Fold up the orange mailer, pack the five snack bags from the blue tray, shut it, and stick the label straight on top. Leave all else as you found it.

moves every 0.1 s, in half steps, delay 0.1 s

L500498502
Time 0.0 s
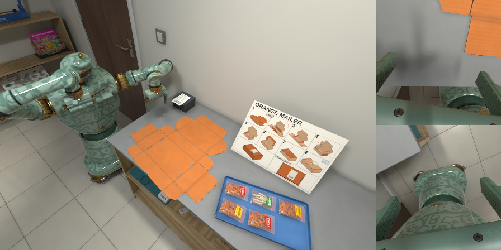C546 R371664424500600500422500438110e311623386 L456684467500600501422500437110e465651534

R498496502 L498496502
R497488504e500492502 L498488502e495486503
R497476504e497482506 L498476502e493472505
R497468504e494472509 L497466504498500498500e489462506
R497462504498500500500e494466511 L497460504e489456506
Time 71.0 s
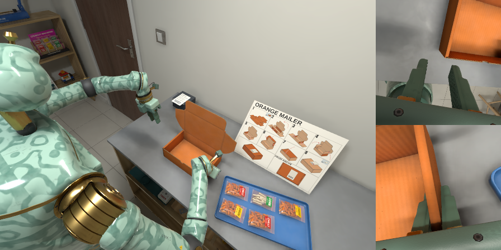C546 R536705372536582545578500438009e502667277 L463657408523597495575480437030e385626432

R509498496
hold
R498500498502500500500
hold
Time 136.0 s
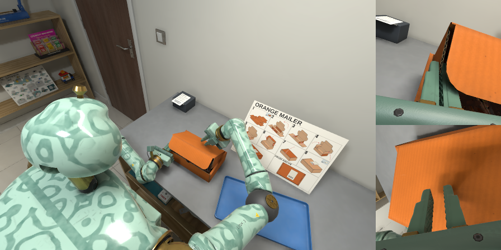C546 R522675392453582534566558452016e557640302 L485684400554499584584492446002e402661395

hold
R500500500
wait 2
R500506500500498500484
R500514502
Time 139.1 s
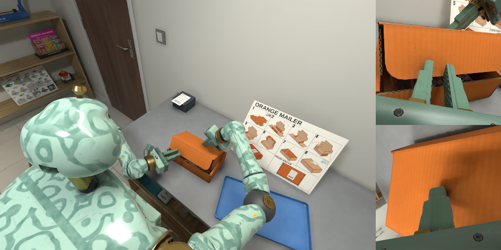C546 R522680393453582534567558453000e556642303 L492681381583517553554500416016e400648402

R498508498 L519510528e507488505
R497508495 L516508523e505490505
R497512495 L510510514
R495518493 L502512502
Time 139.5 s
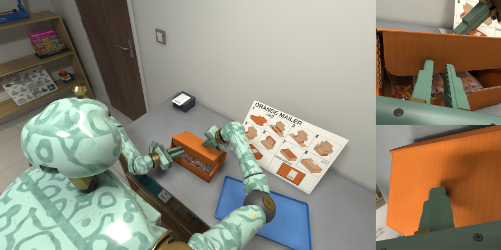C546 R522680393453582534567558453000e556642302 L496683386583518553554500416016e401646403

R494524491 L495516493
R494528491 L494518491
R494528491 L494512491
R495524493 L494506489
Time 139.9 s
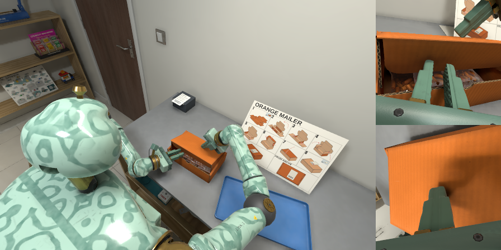C546 R521683391453581534566558453000e556644301 L495687384583518553554500416016e401648402

R497522495 L487498479
R497522495 L479494468e495514495
R497524495 L476492465e495514495
R498520498 L477492467e495514495
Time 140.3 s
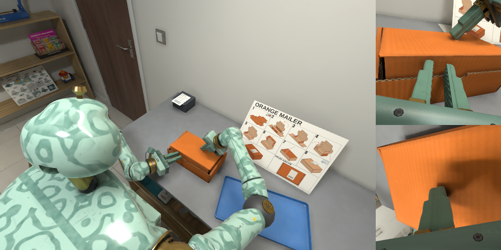C546 R521687390453582533567558453000e556646301 L491687380583518553554500416016e400651401

R498520498 L484490477
R498520498 L490488488
R498520500 L497490495
R500516500
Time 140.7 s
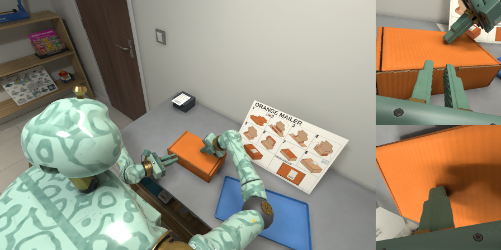C546 R521691390453582533567558453000e555648300 L488685376583518553554500416016e399653400

hold
R502506500
R517484509496500497500
R538460517495500493500
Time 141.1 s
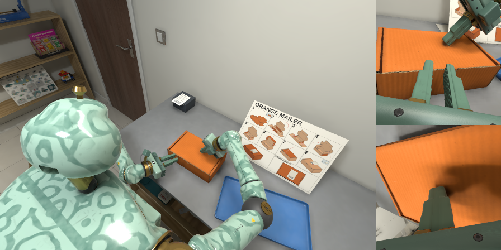C546 R521691390453582533567558453000e555648300 L488684375583518553554500416016e399653400

R564436508496500491500
R582432484496500491500
R579446470495500493500
R559468468 L500500498
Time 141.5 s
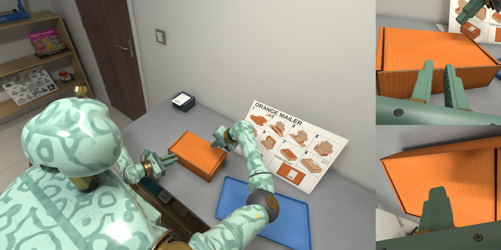C546 R535679390458585530570552451000e557640302 L488684375583518553554500416016e399653400

R532486481
R509496494498500498500
hold
hold
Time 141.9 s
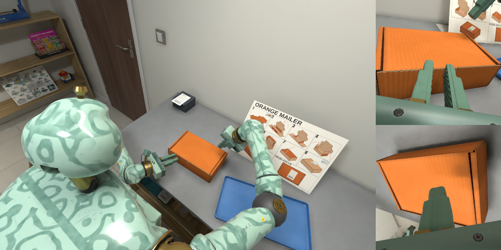C546 R541676387459587529571550450000e560637299 L488685375583518553554500416016e399653400

L501486527514500511514
L501472559528498523500e496438524
L500462591543498534500e490410531
L496464611549498542500e485400528
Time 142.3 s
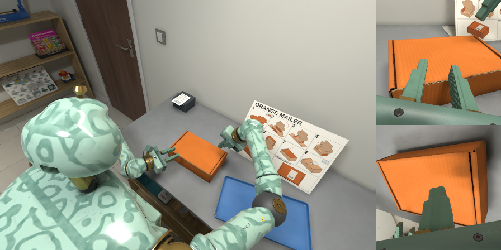C546 R541676387459587529571550450000e560636299 L489681384581519556553518417030e399647402

L486476621549498542500e468414519
R500498498 L475492626546496537500e452440509
L467506624541496534500e439478499
L464516621539498531500e440494495
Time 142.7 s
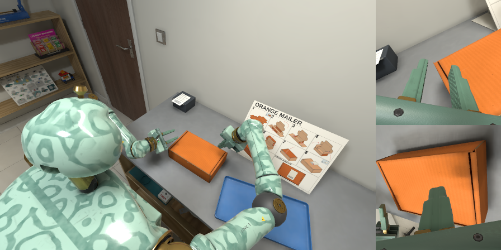C546 R541676386459587529571550450000e560637299 L485677410574520564543559432030e393630407

L460520621537498531500e448502493
L460522621537498531500e457504492
L464524619535498531500e475508493
L468524620535498529500e492512497
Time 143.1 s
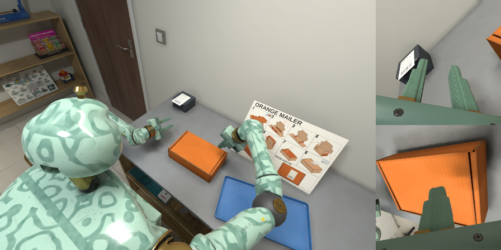C546 R541676386459587529571550450000e560637299 L478682436569518570527583452030e382630405

L476526622535498529500e510516500
L486528623535498529500e534516504
L502526624533498528500e556522506
L513526618532498526500e567536502
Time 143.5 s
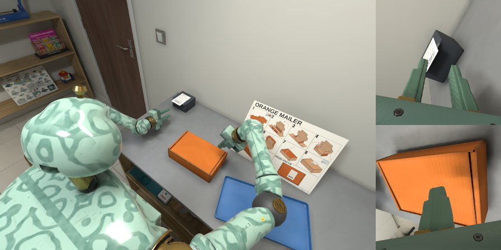C546 R541676387459587529571550450000e560636299 L473687462565513575509597476030e384632405

L515522594525498521500
L512518567518498515500
L506508534509498508500
L503504509504498503500
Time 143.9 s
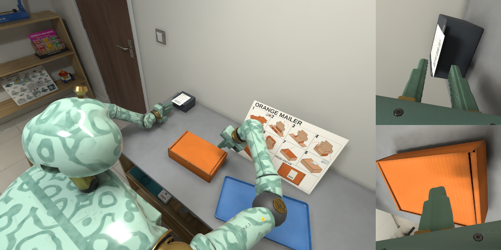C546 R541676387459587529571550450000e560637299 L476691481563509577495600493030e396639405

hold
hold
hold
hold
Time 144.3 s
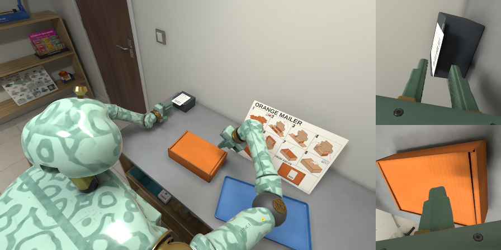C546 R541676387459587529571550450000e560637299 L476692481562509578494600493030e398640405

L502500498
hold
L500500498
hold
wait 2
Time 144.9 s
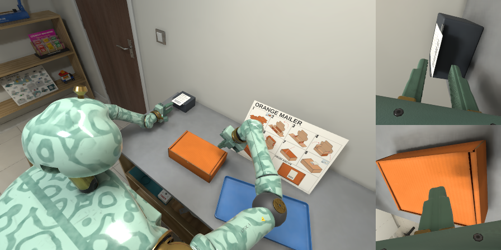C546 R541676387459587529571550450000e560637299 L477692481562509578494600493030e398640405

L510498512
L522498526
L530500536
L530498536
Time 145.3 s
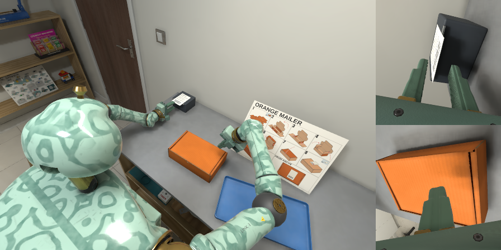C546 R541676387459587529571550450000e560637299 L480692485562509578495600493030e402641404

L521498528
L513498517
L505498507
hold
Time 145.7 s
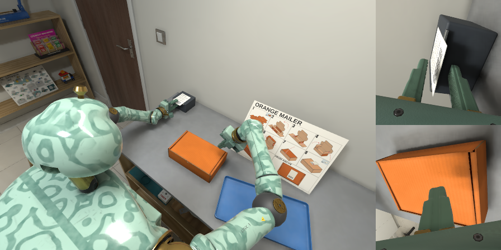C546 R541676387459587529571550450000e560637299 L484692490562509578495600493030e411645402

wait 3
L500498500
L500496502
hold
L498498500
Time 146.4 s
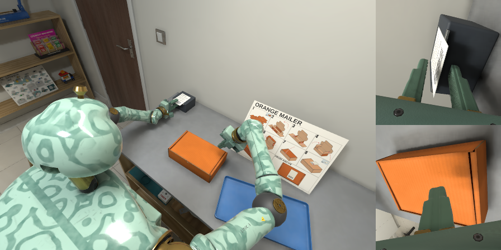C546 R541676387459587529571550450000e560637299 L484692490562509578494600493030e412645402

hold
hold
L500498498500500500470
hold
hold
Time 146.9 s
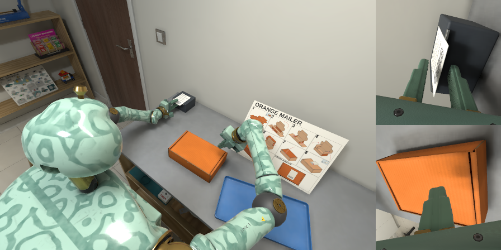C546 R541676387459587529571550450000e560637299 L484692490562509578494600493012e411645402

hold
hold
hold
hold
hold
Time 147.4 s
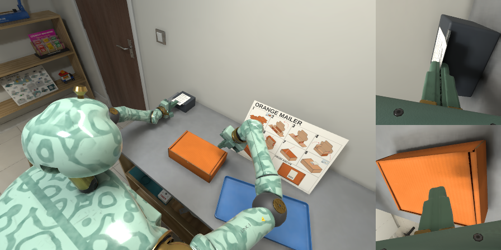C546 R541676386459587529571550450000e560637299 L484691490562508578495600494000e411645402

L498496500
L498490500
L498476500
L498464500
L498456498e481460513
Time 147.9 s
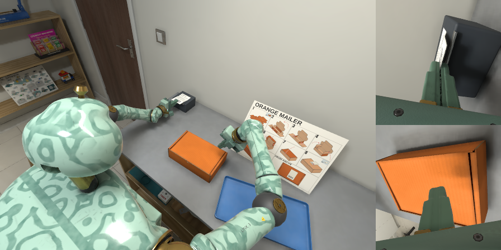C546 R541676387459587529571550450000e560637299 L484689490562509578494600493000e410643403

L500448498e481454513
L500450498
L500456500
L500470500
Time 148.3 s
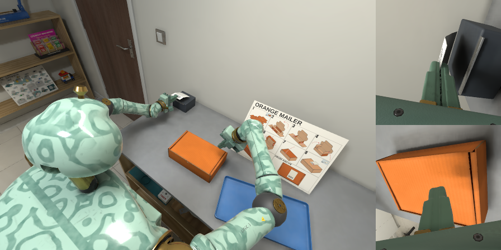C546 R541676387459587529571550450000e560637299 L484679490562509578494600493000e406635405

hold
L500496498
hold
hold
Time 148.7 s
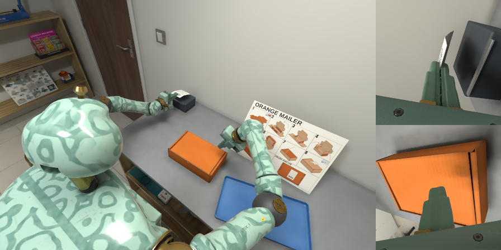C546 R541676387459587529571550450000e560637299 L484676490562509578494600493000e404632406

L507498471
L519498440498500502500
L528496412498498502500e485474503
L535494395498498502500e491476503
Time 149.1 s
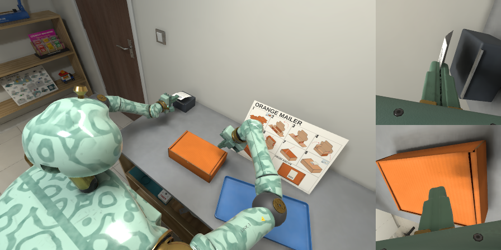C546 R541676387459587529571550450000e560637299 L486676482562510578494600492000e402631406

L537494387495498503500e498484502
L535492384e504492501
L533486386498498502500e510496500
L531480384e514500501
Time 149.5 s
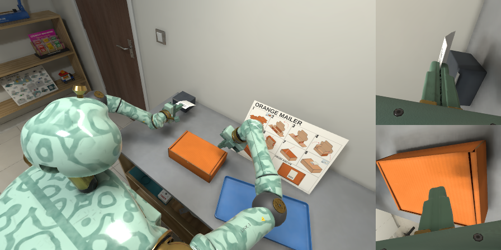C546 R541676387459587529571550450000e560636299 L494675459560513579492599490000e401627407

L531474386500498500500e518504499
L529472385500498500500e523506498
L527472383
L525476383500498500500
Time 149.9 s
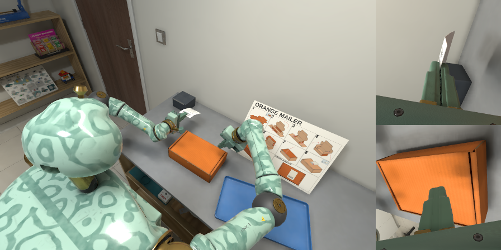C546 R541676387459587529571550450000e560637299 L500670435559514579491599489000e404627407

L527486383498498502500e549532489
L529496383e560542482
L529512383e566560473
L529526385500498500500e568574462
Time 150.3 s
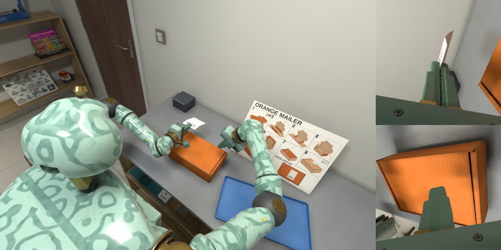C546 R541676386459587529571550450000e560637299 L505668410559516580490599487000e414634404

L530538390498498500500e568582451
L529544396498498500500e563582444
L522538414e548568448
L515526438e534546457
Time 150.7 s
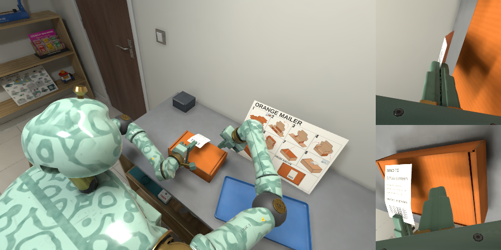C546 R541676386459587529571550450000e560637299 L511676388557517580490599486000e427650395

L508514467500500500500
L502506488
hold
hold
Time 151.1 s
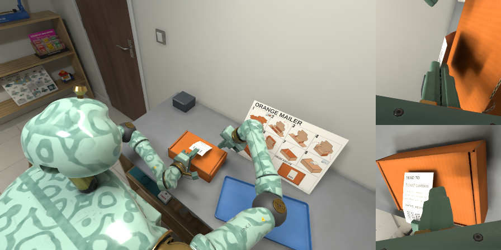C546 R541676387459587529571550450000e560637299 L513679382557517580490599486000e432656389

L500504500
R498500502 L500512500
R486504508 L498520500
R474508518 L498522500
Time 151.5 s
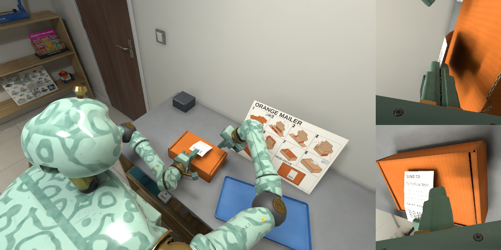C546 R541676387459587529571550450000e560637299 L513680382557517580490599486000e432657389

R461514525 L498524498
R454518530 L497524495
R452522532 L497522495
R454526530 L497520495
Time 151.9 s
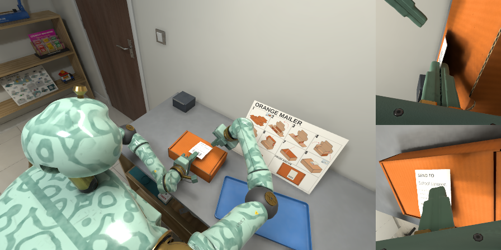C546 R533680393459587529571550450000e556638304 L512686382557517580490599486000e432659388

R468536521 L499512496
R486542510
R496536501
R498526500
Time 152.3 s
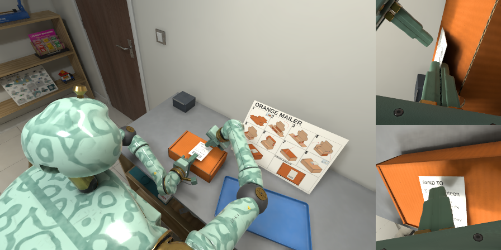C546 R527688396459587529571550450000e551642308 L512688381557517580490599486000e432660387

R498516500 L498498500
R500510500
R500506498
hold
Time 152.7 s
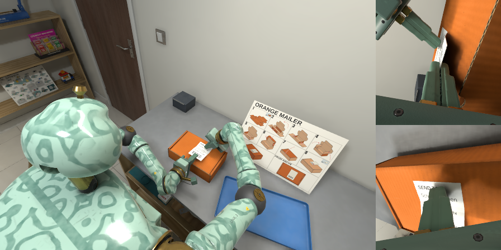C546 R527691397459586529571550450000e551644308 L512688381557517580490599486000e431660387

hold
L498500500500500500510
hold
hold
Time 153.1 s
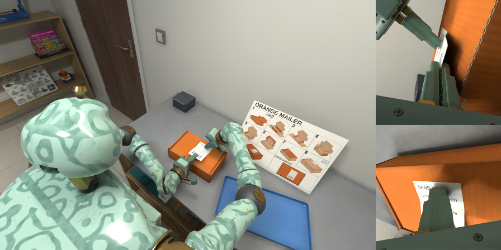C546 R527691397459586529571550450000e551644308 L512688381557517580490599486010e431660387

L500498500
L497496495
L492494486500504500500e497494506
L484494479500512500500
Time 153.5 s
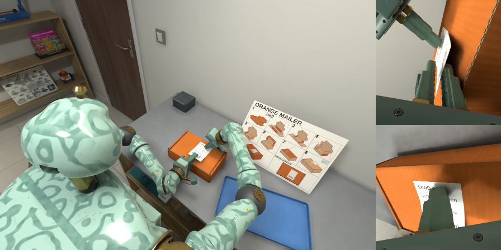C546 R527690396459586529571550450000e551644308 L512687381557517580490599486010e431660387

L474492473500520500500
R500498498 L468490484500526500500
R499488496 L464484499500532500500
R490482486 L459476513500536500500e452406562
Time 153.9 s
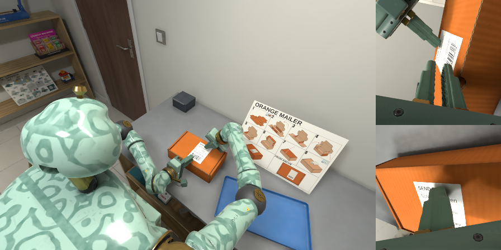C546 R527690396459587529571550450000e551644308 L506686377569517570488599488010e427656392

R479486470 L453466524500536500500e445388559
R477502467 L454464530500530502500e435398547
R486516479 L460466531500522502500e427426531
R494520491500500502500 L471476525500514500500e442456518
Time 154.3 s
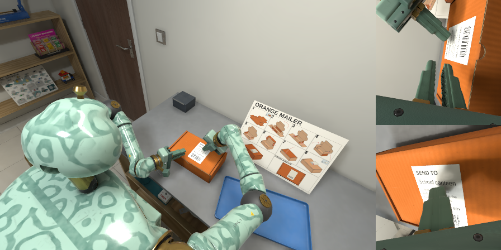C546 R523689391460587529571550450000e554644304 L497679382584518552485598491010e415636403

R498512498 L486488512
R498500498
R497488495
R489482484
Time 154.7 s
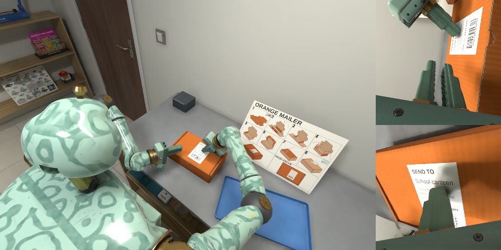C546 R523690391459586529570550450000e554645303 L494677384586518548485598491010e408630406

R477486469 L498498500
R477502467
R486516479
R495520493
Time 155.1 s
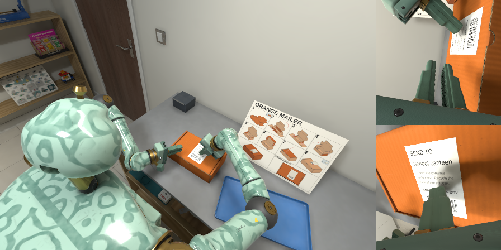C546 R519689385459586529570550450000e557645299 L494677384586517548485598491010e408630406

R498512498
R498500498
R497488495
R491482484
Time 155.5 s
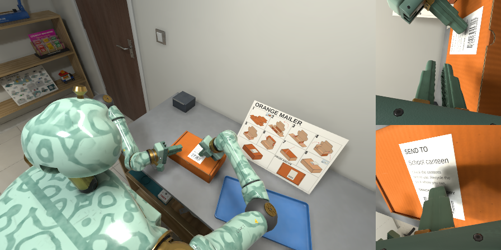C546 R519691385459586529570550450000e557647298 L494677384586517548485598491010e408630406

R479486470
R477502467
R486516479
R495520493
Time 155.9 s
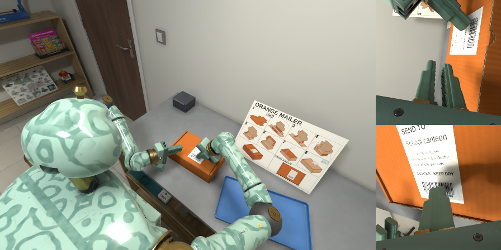C546 R515689380459586529570550450000e559646295 L494677384586517548485598491010e408630406

R498514498
R498506500
hold
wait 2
R505464493498500500540 L490490508500500500540e477498502
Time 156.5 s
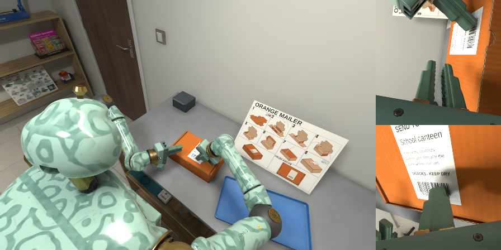C546 R515691379459586530570551450000e559647294 L494677384586517548485598491010e408630406

R517426485496500497540 L482478519500500500540e452496506
R543408463495500493540 L471468527500500500540e430490506
R570418442494500491521 L466464530500500500512e420490502
R586422430492500488500 L471466527e427492499
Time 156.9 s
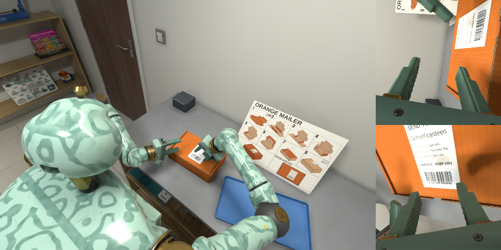C546 R519680376461588528571548449049e563640292 L491673388586518548485598491058e399629407

R586430430490498488500 L480476519
R572442442492498490500 L490488510
R550458458493498495500
R527476476496500497500
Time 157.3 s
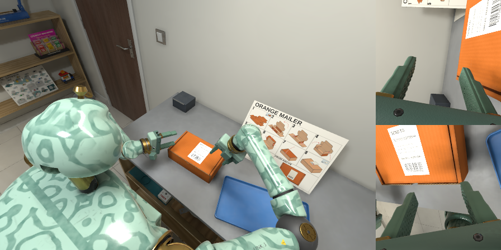C546 R536665362468592523575540447060e570629280 L486668392586518548484598491060e388627407

hold
R500498498
L498498500
hold
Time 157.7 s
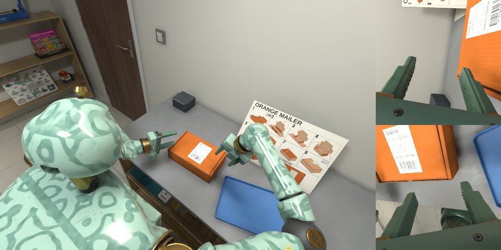C546 R539662359469592522575538446060e571626278 L486668392586518549485598491060e388627407

hold
R500498500 L500500500
hold
hold
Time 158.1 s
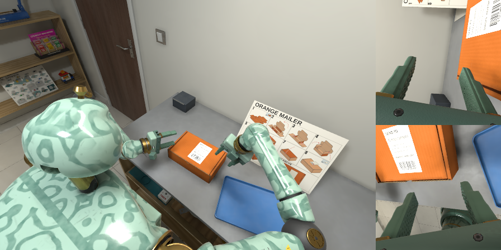C546 R539662359469592522575538446060e571626278 L486668393586518549485598491060e388627407

hold
hold
hold
hold
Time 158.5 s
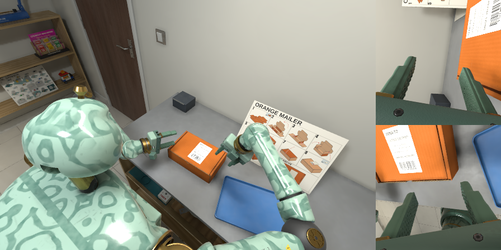C546 R540662359469592522575538446060e571626278 L486668393586518549485598491060e388627407

done
